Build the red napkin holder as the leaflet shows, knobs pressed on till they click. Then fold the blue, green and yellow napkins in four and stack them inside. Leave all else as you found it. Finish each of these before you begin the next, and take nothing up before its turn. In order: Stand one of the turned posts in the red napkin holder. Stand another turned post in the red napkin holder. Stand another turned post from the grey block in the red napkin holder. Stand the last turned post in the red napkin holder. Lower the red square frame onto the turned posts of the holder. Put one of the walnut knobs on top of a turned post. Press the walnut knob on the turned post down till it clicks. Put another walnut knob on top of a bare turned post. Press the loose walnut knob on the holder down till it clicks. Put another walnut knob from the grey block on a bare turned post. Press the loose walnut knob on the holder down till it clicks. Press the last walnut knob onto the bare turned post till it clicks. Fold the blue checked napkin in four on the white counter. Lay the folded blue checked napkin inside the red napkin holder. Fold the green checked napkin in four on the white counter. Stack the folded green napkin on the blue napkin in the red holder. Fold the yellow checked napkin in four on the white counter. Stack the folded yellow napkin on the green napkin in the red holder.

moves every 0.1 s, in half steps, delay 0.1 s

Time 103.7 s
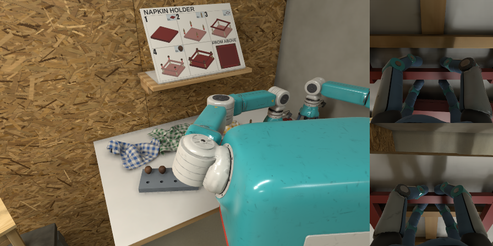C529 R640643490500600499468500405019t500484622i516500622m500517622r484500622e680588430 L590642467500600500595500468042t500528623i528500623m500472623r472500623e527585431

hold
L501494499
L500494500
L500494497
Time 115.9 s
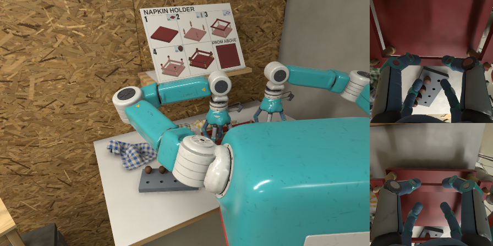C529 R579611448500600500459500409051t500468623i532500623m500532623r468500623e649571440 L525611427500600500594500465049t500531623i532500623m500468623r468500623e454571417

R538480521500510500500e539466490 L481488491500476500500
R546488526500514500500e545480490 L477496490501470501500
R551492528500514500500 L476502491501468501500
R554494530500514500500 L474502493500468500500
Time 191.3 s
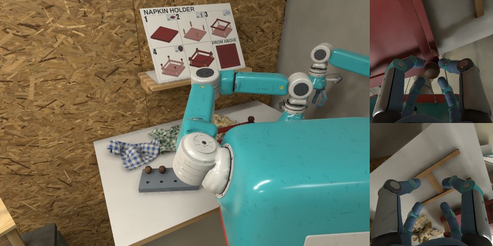C529 R632605480501600501420501440051t500468623i532500623m500532623r468500623e681567429 L586613421500600501569499572036t500524623i525500623m500475623r475500623e514561432

L469466513
L451476520
L437486527
L429494530
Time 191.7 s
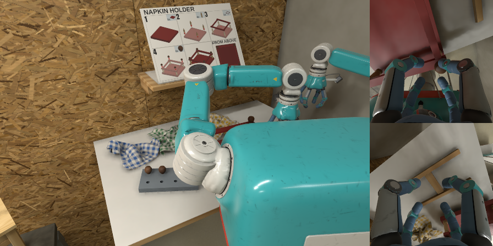C529 R632605480501600501420501440051t500468623i532500623m500532623r468500623e681567429 L578607424500600501569499572036t500524623i525500623m500475623r475500623e504559432

L425498531
L423500533
L422498531
L422498531
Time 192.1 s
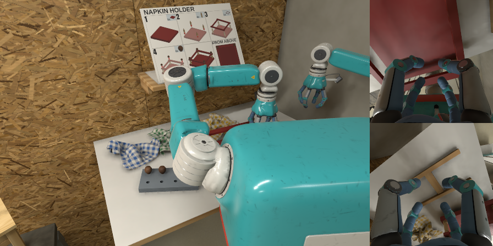C529 R632605480501600501420501440051t500468623i532500623m500532623r468500623e681567428 L561607432500600501569499572036t500524623i525500623m500475623r475500623e487561431

L423498533
L423498533
L423498533
L423498533
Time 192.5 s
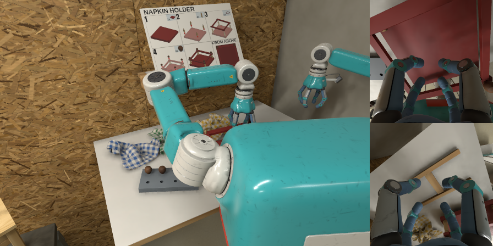C529 R632605480501600500420501440051t500468623i532500623m500532623r468500623e681567429 L544607439500600501569499572036t500524623i525500623m500475623r475500623e471563426

L423498533
L423500533
L426500533
L437504527
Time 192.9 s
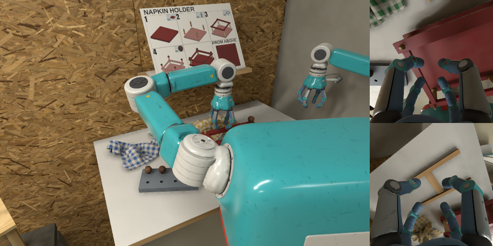C529 R632605480501600501420501440051t500468623i532500623m500532623r468500623e681567428 L529607446500600501569499572036t500524623i525500623m500475623r475500623e462565421

L448508520
L465510514
L479510508
L490508502
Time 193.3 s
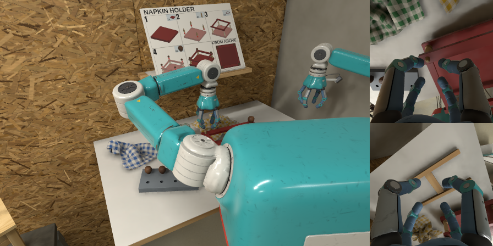C529 R632605480501600501420501440051t500468623i532500623m500532623r468500623e681567428 L518609451500600501569499572036t500524623i525500623m500475623r475500623e455567417

L497506500
hold
hold
hold
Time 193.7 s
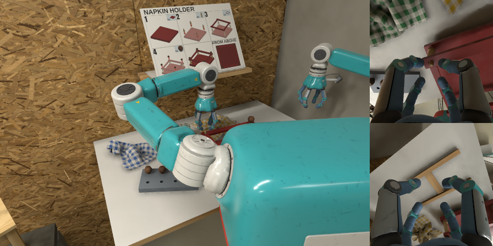C529 R632605480501600501420501440051t500468623i532500623m500532623r468500623e681567429 L517611452500600501569499572036t500524623i525500623m500475623r475500623e454568416

L500500497t500496500i495500500m500504500r505500500
L500504497
L500510497t500496500i495500500r505500500
L501514496499500499500t500496500i495500500m500504500r504500500
L501514496t500499500i499500500m500500501r502500500
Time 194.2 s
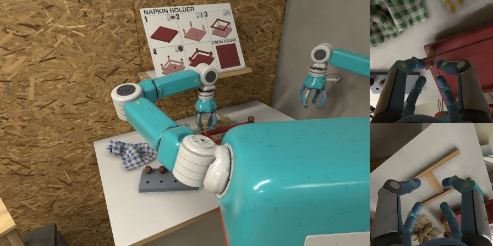C529 R632605480501600501420501440051t500468623i532500623m500532623r468500623e681567429 L517613452500600501569499572029t500521623i521500623m500478623r479500623e454568416

L500514497t500491496i486500493m500514494r515500493
L500510497t500499500i499500500m500503500r501500500
L500506497499500501500t500492497i488500495m500512495r512500495
L501502499t500487493i481500489m500519489r519500489
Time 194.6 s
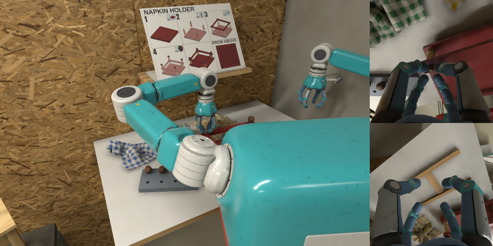C529 R632605480501600501420501440051t500468623i532500623m500532623r468500623e681567429 L517616451501600500569500572015t500515621i513500620m500486620r488500620e453570416

Lt500503502i504500502m500496502r495500502
Li510500505
Lt500510505i513500506r489500505
Lt500505502i507500503
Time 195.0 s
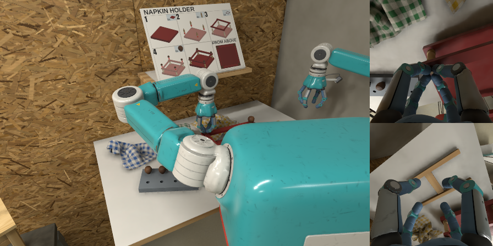C529 R632605480501600501420501440051t500468623i532500623m500532623r468500623e681567429 L517617452500600499569500572017t500516623i515500622m500486622r486500622e454571417

L499500499t500501500i502500500m500498501
L499502499
L499502499503500500500i499500499
L500502497
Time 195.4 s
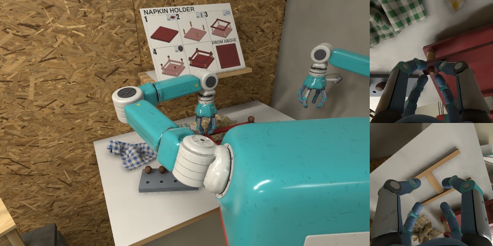C529 R632605480501600501420501440051t500468623i532500623m500532623r468500623e681567429 L517617452500600499569501572022t500518623i518500623m500482623r483500623e454571417

L500502497
L499504499
L500498497
Lr499500500
hold
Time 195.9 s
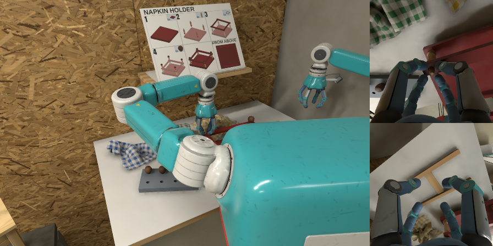C529 R632605480501600500420501440051t500468623i532500623m500532623r468500623e681567429 L517617451500600501569500572022t500518623i518500623m500482623r482500623e453571416

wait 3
Lt500495500i496500500m500505500r505500500
hold
Lt500495500i496500500m500505500
L500498500t500495500i495500500m500505500r505500500
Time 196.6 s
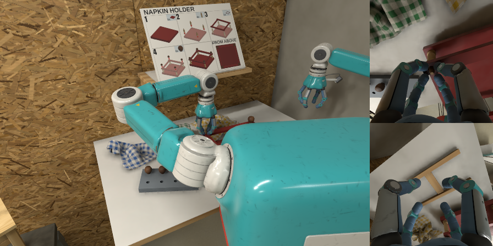C529 R632605480501600501420501440051t500468623i532500623m500532623r468500623e681567429 L517617451500600500569500572015t500514623i515500623m500486623r485500623e453571416

Lt500495500i495500500m500505500r505500500
Lt500499500i495500500m500505500r505500500
Lt500501500i495500500m500506500r505500500
Li499500500m500506500r506500500
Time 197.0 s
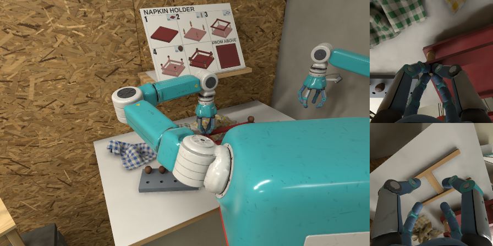C529 R632605480501600501420501440051t500468623i532500623m500532623r468500623e681567429 L517617452500600501569500572007t500511623i511500623m500490624r490500623e453571417

Lt500499499i499500499m500502499r503500499
Lt500493497i491500495m500508495r508500495
Lt500488494i483500491m500515490r515500490
Lt500487494i482500490m500517489r517500489
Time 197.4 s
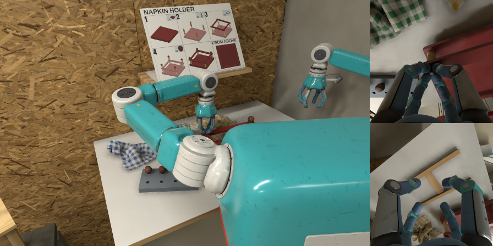C529 R632605480501600501420501440051t500468623i532500623m500532623r468500623e681567429 L517617452500600500569500572004t500510623i510500623m500493623r492500623e453571417

Lt500491495i486500492m500513492r513500492
Lt500491495
hold
hold
L500496497
hold
L501494499
hold
Lt500490494i485499491r514499491
L500492497t500488493i483499490m500515490r516499490
Lt500487493i482499489m500517489r518499489
Lt500486492i481499488m499518488r518499488
Li481499488r518499488
Li481499488r518499488
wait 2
L501496499
L501498499t500488493i483499490m499515491r515499490
Lt500490495i486499492m499512493r512499493
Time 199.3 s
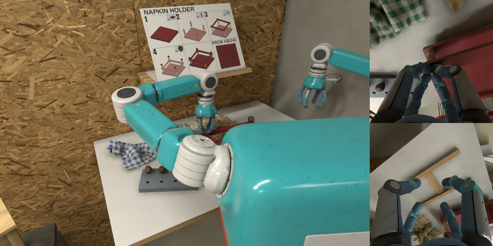C529 R632605480501600501420501440051t500468623i532500623m500532623r468500623e681567428 L517617452500600500569500572003t500510623i509500623m500493623r493500623e453571416

L500496497i486499492m499512493r512499493
Li486499492m499512493r512499493
Lt500490494i486499492m499512493r513499492
Li486499492m499512493r513499492
Li486499492m499512493r512499493
Li486499492m499512493r512498493
Li486498492m499512493r512498493
L500496497i486498492m499512493r512498493
Li486498492m499512493r512498493
Li486498492m499512493r512498493
Li486498492m499512493r512498493
Lt500495497i493499496m499506496r506499496
L500496497t500500501i499500500m500501500r501500500
Lt500502500i501500500m500499500r499500500
Lt500503500i503500500m500497500r497500500
Lt500504499i504500499m500496499r496500499
Lt500507499i507500499m500490499r491500499
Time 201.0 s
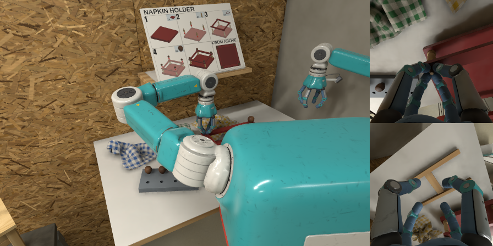C529 R632605480501600501420501440051t500468623i532500623m500532623r468500623e681567429 L517617451500600500569500572008t500513623i512500624m500491623r491500623e453571416

Lt500505500m500491500r492500500
hold
Lm500496501
hold
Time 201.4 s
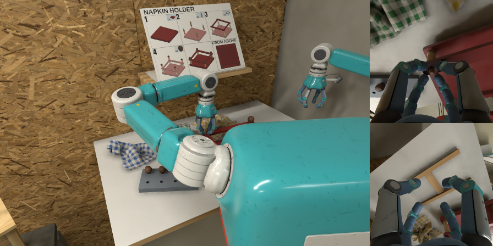C529 R632605480501600501420501440051t500468623i532500623m500532623r468500623e681567429 L517617451500600500569500572022t500519623i518500622m500483623r483500623e453571416

Lr499500500
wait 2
L500492497t500508500i509500500m500491500r491500500
L500484497t500511500i511500500m500489500r489500500
L494476495
L487474488t500505500
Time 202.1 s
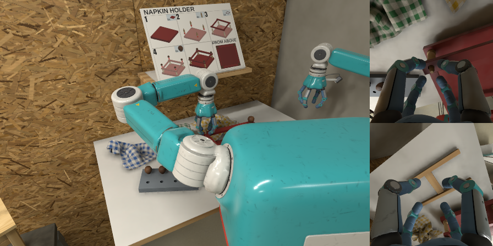C529 R632605480501600501420501440051t500468623i532500623m500532623r468500623e681567429 L517615451500600500569500572038t500527623i525500623m500475623r475500623e453570416

L471476476m500497500
L456480465
L442490454
L433496446
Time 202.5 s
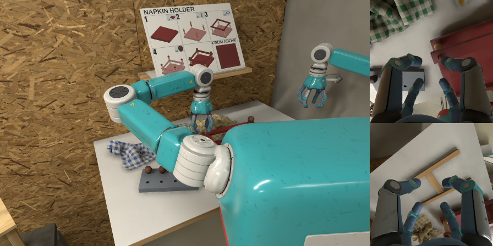C529 R632605480501600500420501439051t500468623i532500623m500532623r468500623e681567429 L509611446500600501569499572045t500530623i529500623m500471623r471500623e445567408

L430498443
L427500444497500500500
L427502444
L431504445
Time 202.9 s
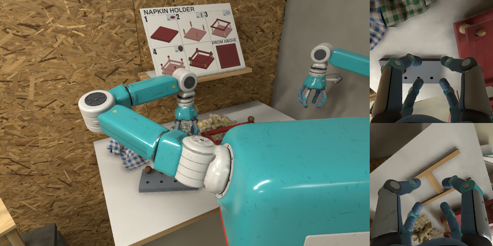C529 R632605480501600500420501440051t500468623i532500623m500532623r468500623e681567429 L493612434500600500569500572046t500530623i529500623m500470623r471500623e434565389

L437510450
L444522457
L455534464
L463544469
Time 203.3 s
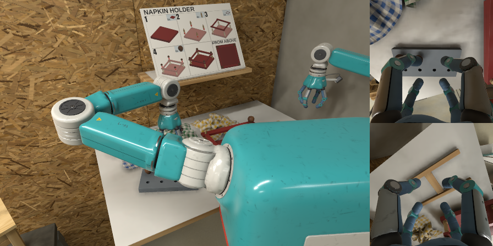C529 R632605480501600500420501440051t500468623i532500623m500532623r468500623e681567429 L480616424500600500569500572046t500530623i529500623m500470623r471500623e429562371

L471544476
L477538481
L485528486
L491516492
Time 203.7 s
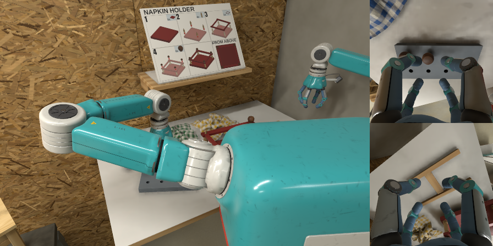C529 R632605480501600500420501439051t500468623i532500623m500532623r468500623e681567429 L474625419500600499569500572046t500530623i529500623m500470623r471500623e428561365

L496506496
hold
hold
hold
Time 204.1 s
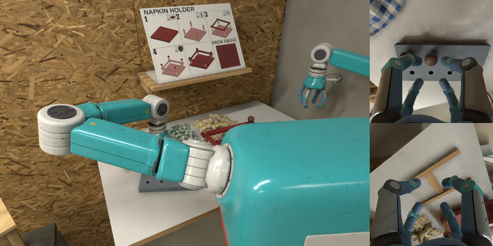C529 R632605480501600501420501440051t500468623i532500623m500532623r468500623e681567429 L473627419500600500569500572046t500530623i529500623m500470623r471500623e428561364

hold
hold
L500498500
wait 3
L501502499t500498500i499500500m500502500r502500500
L501506499t500494498i492500498m500509498r508500498
L499512499t500498500i499500500m500502500r502500500
L499520499t500493498i491500498m500509497r509500497
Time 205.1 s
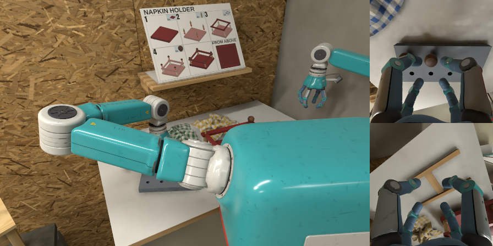C529 R632605480501600501420501440051t500468623i532500623m500532623r468500623e681567429 L473628419500600500569500572039t500526622i526500622m500474623r474500622e428562365

L500526500t500501501i501500501m500498501r498500501
L501528499
L499526499
L500522497i502500501
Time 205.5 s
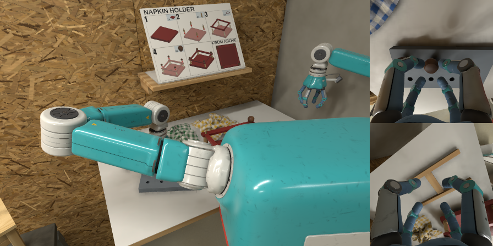C529 R632605480501600501420501440051t500468623i532500623m500532623r468500623e681567429 L473635419500600499569500572038t500526623i525500622m500475623r475500623e427564366

L499514499
L500508500
hold
L500500497
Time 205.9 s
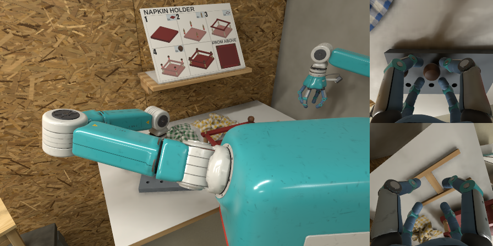C529 R632605480501600501420501440051t500468623i532500623m500532623r468500623e681567429 L473638419500600499569500572040t500527623i527500623m500473623r473500623e427565367

L500498497
hold
Lt500496500i496500500m500504500r504500500
Lt500491500i492500500m500508500r508500500
Lt500495498i494500498m500507498r506500498
